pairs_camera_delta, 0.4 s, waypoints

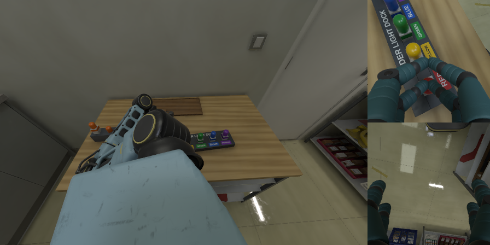R 396 349 147, 0 68 73, -27 -71 65, 112, tips 19 -66 131, 19 66 131, -19 66 131, -19 -66 131. L -42 61 622, 62 66 44, -29 70 -65, 0, tips 19 5 131, 19 -7 132, -19 -7 131, -19 6 131. Base. Head 74 47. Camera 618, 0 -68 -73

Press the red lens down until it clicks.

R: position x=+0 y=+1 z=-1 | L: position x=+1 y=+8 z=+7 thumb thumb_x=+0 thumb_y=-4 thumb_z=-1 index index_x=+0 index_y=+6 index_z=-3 middle middle_x=+0 middle_y=+5 middle_z=-2 ring ring_x=+0 ring_y=-6 ring_z=-3 | base forward=+0 left=+0 turn_left=+0.0 | head pan=-0.1 tilt=+0.0
